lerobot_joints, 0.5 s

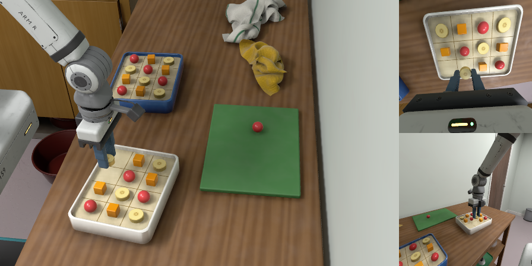R joints 7 14 130 0 36 1, 435 -46 91, -1 0 -100, -13 -99 0, 27. Torso joints 494. Base. Camera 756 -776 840, -12 74 -67, 99 13 -3
{"j1.pos": 6.8, "j2.pos": 13.9, "j3.pos": 130.4, "j4.pos": -0.4, "j5.pos": 36.2, "j6.pos": 0.8, "grip.pos": 25, "t1.pos": 493.5, "forward.pos": 0.0, "left.pos": 0.0, "turn_left.pos": 0.0}

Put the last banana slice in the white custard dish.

{"j1.pos": 6.9, "j2.pos": 15.9, "j3.pos": 130.9, "j4.pos": -0.6, "j5.pos": 33.7, "j6.pos": 0.9, "grip.pos": 24, "t1.pos": 493.5, "forward.pos": 0.1, "left.pos": 0.0, "turn_left.pos": 0.0}
